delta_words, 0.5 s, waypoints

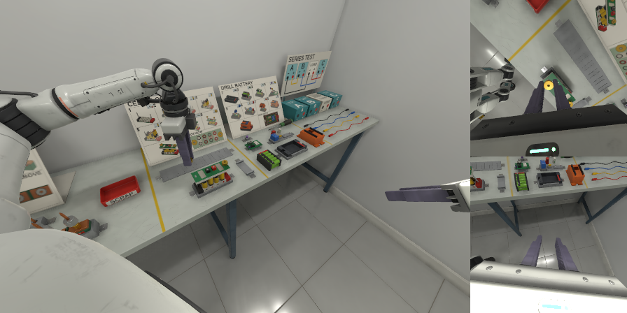R 423 332 246, -12 82 56, 98 0 21, 36. L -157 346 401, 0 100 0, 0 0 100, 24. Base. Head 27 40. Camera 515, 0 64 77, 100 0 0

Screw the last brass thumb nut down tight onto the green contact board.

R down 1 L right 12 down 20 near 2 ccw 7 close 23 B500500500 E499500
